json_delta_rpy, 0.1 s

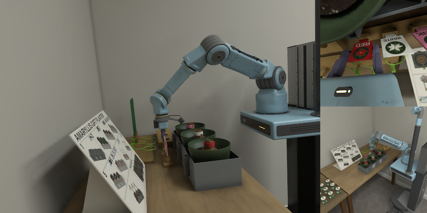R 630 48 83, 0 0 -100, -1 100 0, 60. Base. Camera 684 1058 369, -5 -99 -12, -99 6 -9

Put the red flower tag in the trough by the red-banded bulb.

{"arm": {"position": {"x": -0.5, "y": -0.1, "z": -0.6}}}
